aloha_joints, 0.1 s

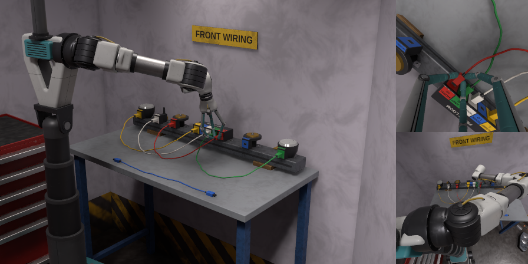R joints 66 63 -89 101 60 -67 -47, 600 -414 99, 23 -10 -97, -3 99 -11, 15, tips 0 -17 198, 10 8 197, -8 9 197. Torso joints 526. Base. Camera -1344 -1517 885, 81 50 -32, 52 -85 0
[1.153, 1.091, -1.553, 1.760, 1.047, -1.165, -0.817, 0.08, 0.000, -0.017, 0.198, 0.010, 0.008, 0.197, -0.008, 0.009, 0.197, 0.526, 0.000, 0.000, 0.000]

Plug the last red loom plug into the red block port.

[1.156, 1.083, -1.550, 1.745, 1.052, -1.164, -0.826, 0.00, 0.000, -0.002, 0.193, -0.006, -0.003, 0.191, 0.004, -0.004, 0.191, 0.526, 0.000, 0.000, 0.000]
